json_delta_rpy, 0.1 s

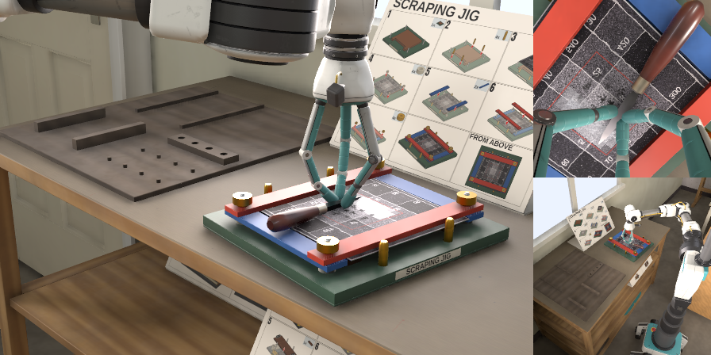R 470 -488 50, -3 0 -100, 19 98 0, 5, tips 0 -12 199, 2 5 198, -7 5 198. Base. Camera -528 -984 508, 79 49 -36, 52 -85 0

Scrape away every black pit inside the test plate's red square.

{"arm": {"position": {"x": -0.6, "y": -1.3, "z": -0.1}, "rotation": {"roll": 0.1, "pitch": 0.2, "yaw": -0.3}, "grip": 0.00}}
